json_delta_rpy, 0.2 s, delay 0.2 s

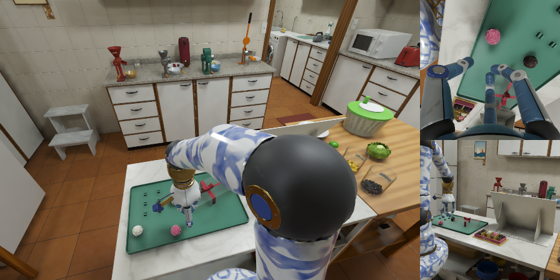R 384 117 84, 0 -1 -100, 100 -3 0, 25, tips 0 -41 147, 9 5 147, -9 5 147. Base. Camera 24 131 651, 77 -19 -61, -24 -97 0

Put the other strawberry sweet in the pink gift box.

{"arm": {"position": {"x": -0.5, "y": 10.8, "z": -9.9}, "grip": 0.18}}
